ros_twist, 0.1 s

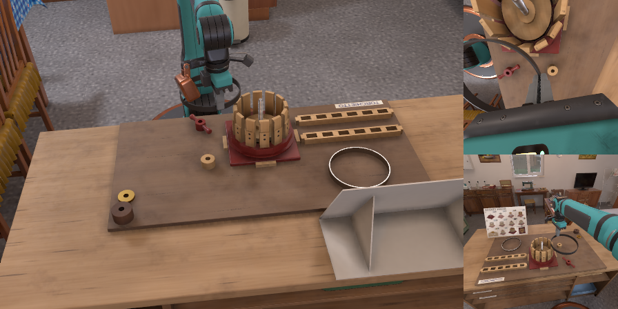R 545 106 199, -1 0 -100, 94 35 -1, 3. Camera 1721 183 1049, -75 -3 -66, 0 100 -4

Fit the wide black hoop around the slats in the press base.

twist: {linear: {x: 0.065, y: 0.175, z: 0.026}, angular: {x: -0.01, y: 0.00, z: -1.14}}
gripper: {position: 0.000}
